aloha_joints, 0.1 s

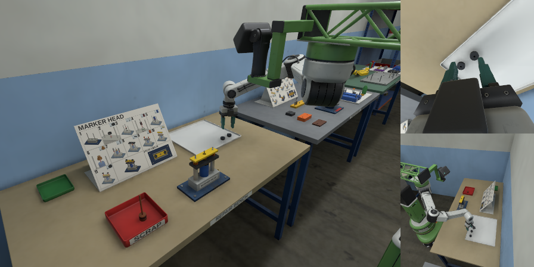R joints 47 93 -114 102 88 -66 -103, 862 -57 901, -1 0 -100, 37 93 0, 48. Torso joints 460. Base. Camera -83 773 1484, 74 -50 -45, -56 -83 0
[0.814, 1.619, -1.996, 1.785, 1.534, -1.145, -1.801, 0.51, 0.460, 0.000, 0.000, 0.000]

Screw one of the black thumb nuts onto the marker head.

[0.796, 1.554, -2.022, 1.620, 1.526, -1.124, -2.034, 0.51, 0.460, 0.000, 0.000, 0.000]
